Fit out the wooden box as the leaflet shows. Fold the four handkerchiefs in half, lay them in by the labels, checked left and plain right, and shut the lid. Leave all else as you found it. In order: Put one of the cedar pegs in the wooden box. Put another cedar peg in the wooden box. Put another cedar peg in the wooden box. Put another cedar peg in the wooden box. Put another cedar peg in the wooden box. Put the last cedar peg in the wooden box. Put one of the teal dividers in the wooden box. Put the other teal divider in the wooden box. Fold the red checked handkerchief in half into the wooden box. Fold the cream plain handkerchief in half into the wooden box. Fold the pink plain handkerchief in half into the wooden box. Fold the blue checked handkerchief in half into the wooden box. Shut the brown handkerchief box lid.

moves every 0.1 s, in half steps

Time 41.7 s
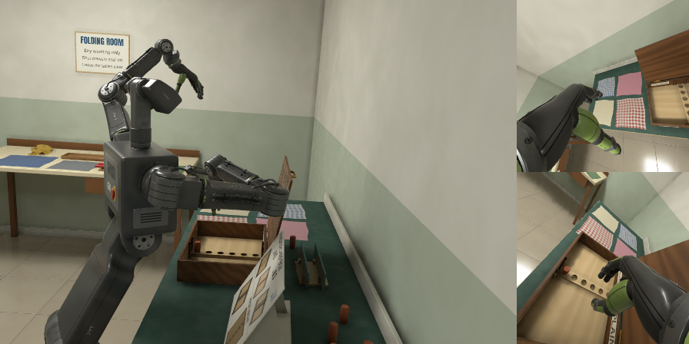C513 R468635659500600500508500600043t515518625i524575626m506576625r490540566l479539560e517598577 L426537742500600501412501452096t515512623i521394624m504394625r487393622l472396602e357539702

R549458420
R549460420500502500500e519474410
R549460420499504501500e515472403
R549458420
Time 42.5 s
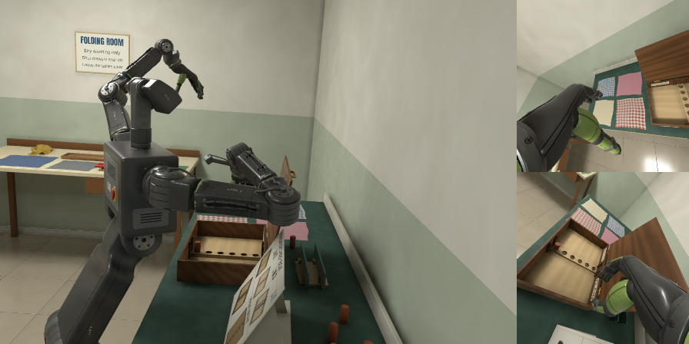C513 R489618625500600500513500599043t515518625i524575626m506576625r490540566l479539560e520589535 L426537742500600501412501452096t515512623i521394624m504394625r487393622l472396602e357539702

R550462421500502500500
R552468420
R555474419
R559484421499498501500
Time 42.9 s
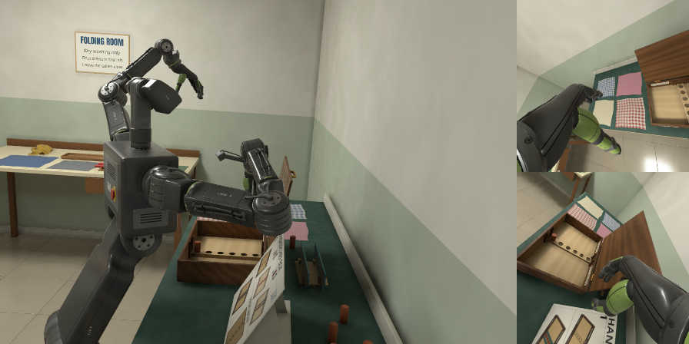C513 R501611608500600500514499599043t515518625i524575626m506576625r490540566l479539560e512588514 L426537741500600501412501452096t515512623i521394624m504394625r487393622l472396602e358539702

R562494421499496501500
R562498421499494499500
R562500421499494499500
R562502421500492500500
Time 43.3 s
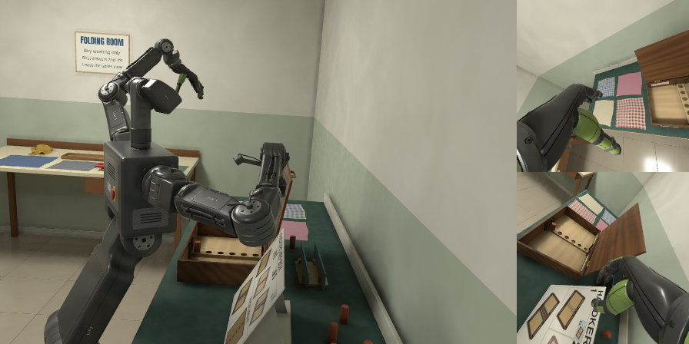C513 R514611592500600500511500599043t515518625i524575626m506576625r490540566l479539560e501589498 L426536741500600501412501452096t515512623i521394624m504394625r487393622l472396602e358539702

R565502421500492500500
R565502421499492499500
R565502421499494499500
R563502422499494499500
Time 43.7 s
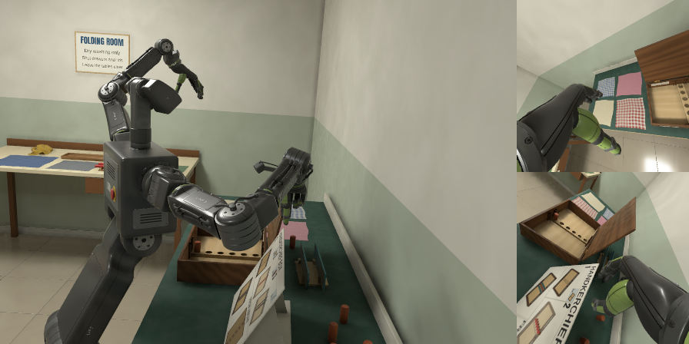C513 R529611575500600500505500600043t515518625i524575626m506576625r490540566l479539560e493588491 L426536741500600501412501452096t515512623i521394624m504394625r487393622l472396602e358539702

R563502422499492499500
R563502422500492500500
R560502425500494500500
R548500441499494499500
